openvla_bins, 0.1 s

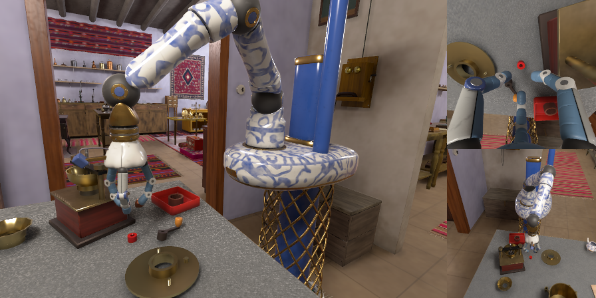R -220 124 555, -2 98 22, -17 -22 96, 39, tips 0 -28 147, 23 13 147, -24 14 146. Base. Camera 1140, 4 -98 -22

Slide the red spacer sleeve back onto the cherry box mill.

128 140 131 128 105 123 70 128 128 128 128 128 128 128 128 128 128 128 128
